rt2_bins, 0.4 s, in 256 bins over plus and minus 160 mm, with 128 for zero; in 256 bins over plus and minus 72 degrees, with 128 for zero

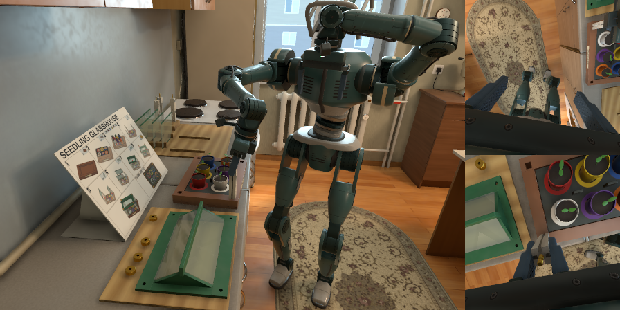R 591 -142 140, 10 -25 -96, -93 -36 0, 21. L 414 53 378, 0 0 -100, 0 -100 0, 110. Base. Camera 1346 277 596, -79 -44 -42, -50 87 2

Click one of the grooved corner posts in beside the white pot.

0 128 128 120 128 128 128 255 128 128 128 128 128 128 0 128 128 128
